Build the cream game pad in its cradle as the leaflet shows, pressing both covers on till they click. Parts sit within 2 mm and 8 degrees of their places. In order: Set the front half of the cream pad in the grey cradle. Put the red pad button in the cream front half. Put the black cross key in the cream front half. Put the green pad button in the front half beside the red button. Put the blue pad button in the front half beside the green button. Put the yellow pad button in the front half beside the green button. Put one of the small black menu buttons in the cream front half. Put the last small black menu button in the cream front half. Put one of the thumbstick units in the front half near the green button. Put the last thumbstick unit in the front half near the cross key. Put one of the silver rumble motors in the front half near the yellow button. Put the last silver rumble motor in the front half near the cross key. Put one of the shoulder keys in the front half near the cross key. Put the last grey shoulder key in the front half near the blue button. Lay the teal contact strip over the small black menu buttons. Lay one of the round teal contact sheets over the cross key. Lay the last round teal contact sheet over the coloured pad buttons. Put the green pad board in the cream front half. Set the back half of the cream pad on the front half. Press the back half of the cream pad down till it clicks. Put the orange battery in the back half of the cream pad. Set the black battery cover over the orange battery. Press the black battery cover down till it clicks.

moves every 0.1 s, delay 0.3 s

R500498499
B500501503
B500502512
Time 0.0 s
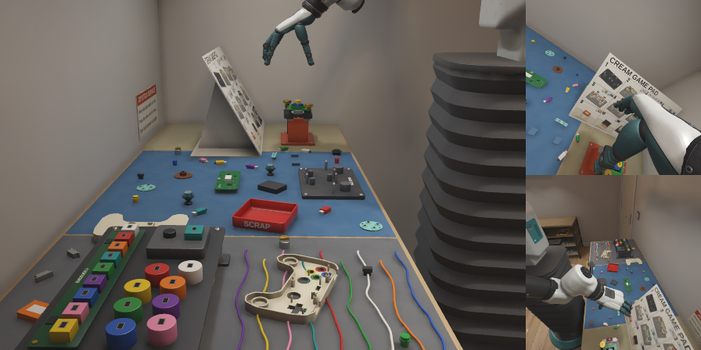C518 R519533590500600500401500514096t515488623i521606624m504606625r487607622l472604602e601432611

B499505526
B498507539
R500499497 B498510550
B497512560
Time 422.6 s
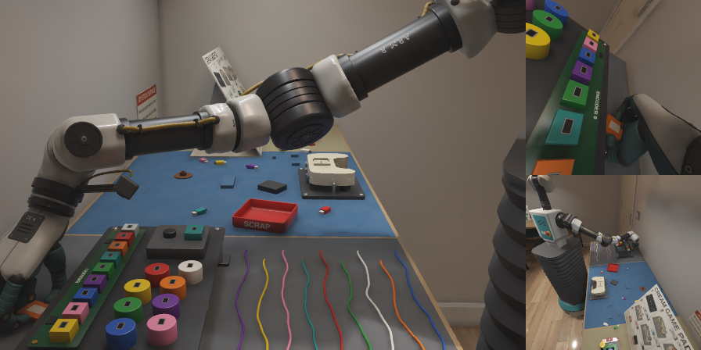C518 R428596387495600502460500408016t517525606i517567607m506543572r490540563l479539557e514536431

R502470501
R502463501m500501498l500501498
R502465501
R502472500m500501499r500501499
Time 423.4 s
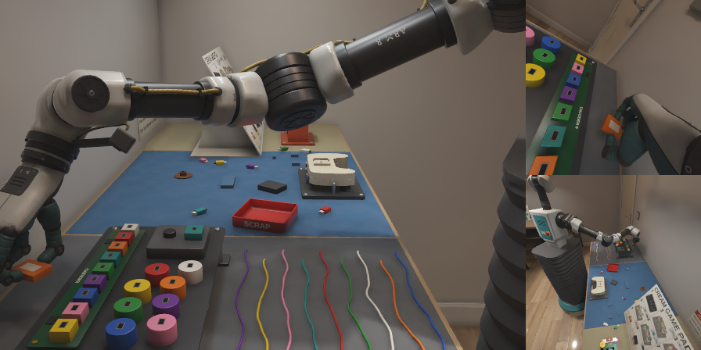C518 R428580387495600502460500408016t517525606i517567608m506544566r490541558l479541553e513530439

hold
hold
hold
R507490501
R512483501
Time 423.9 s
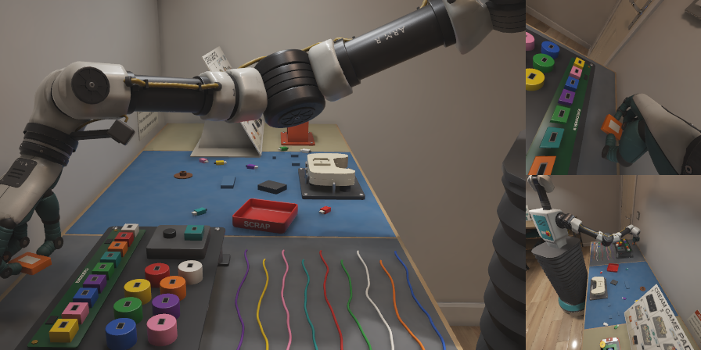C518 R428578387495600502460500408016t517525606i517567608m506545566r490542558l479541553e512529439

R514480501
R512484500
R509488500
R506492500
hold
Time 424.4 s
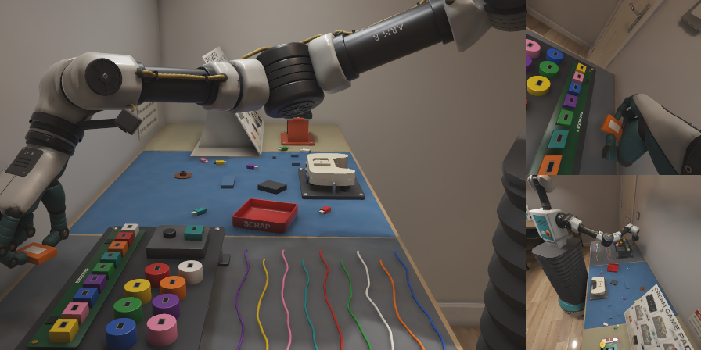C518 R431574387495600502460500408016t517525606i517567608m506545566r490542558l479541553e513526446

hold
R502498500
hold
hold
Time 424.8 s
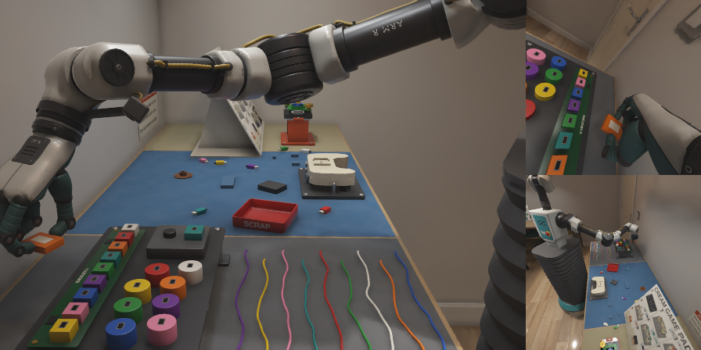C518 R433571387495600502460500408016t517525606i517567608m506545566r490542558l479541553e513523449

B499500498
B496502490
B492504479
B488506467
B484507457
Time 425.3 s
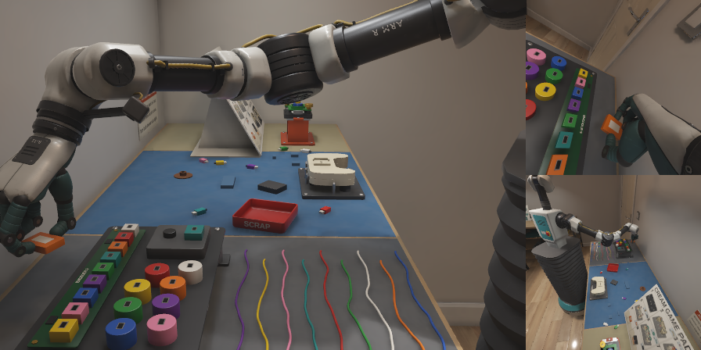C518 R433571387495600502460500408016t517525606i517567608m506545566r490542558l479541553e513523450

B481509447
B478511438
B475512431
B473513426
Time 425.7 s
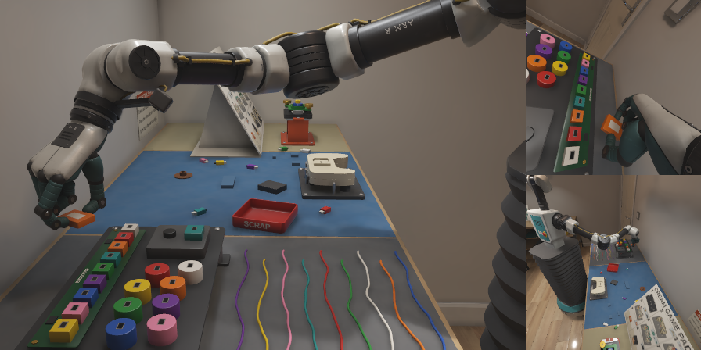C518 R438571410496600503451500413016t517525606i517567608m506545566r490542558l479541553e522523462

B472515420
B471516418
B470516416
B471515418
